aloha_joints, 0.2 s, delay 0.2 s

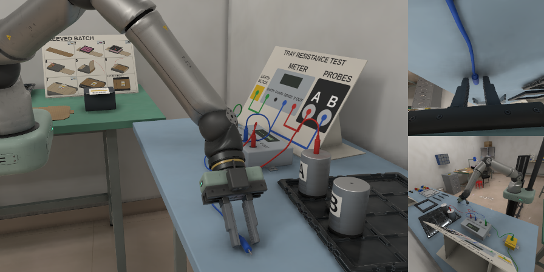R joints 48 56 14 88 -91 43 -56, 487 -519 817, -2 -70 -71, 100 -3 0, 24. Torso joints 508. Camera 253 -1042 1192, 28 91 -32, 96 -29 0
[0.837, 0.983, 0.236, 1.539, -1.584, 0.743, -0.972, 0.22, 0.508]

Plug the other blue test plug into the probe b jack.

[0.837, 0.983, 0.235, 1.541, -1.586, 0.742, -0.969, 0.00, 0.508]
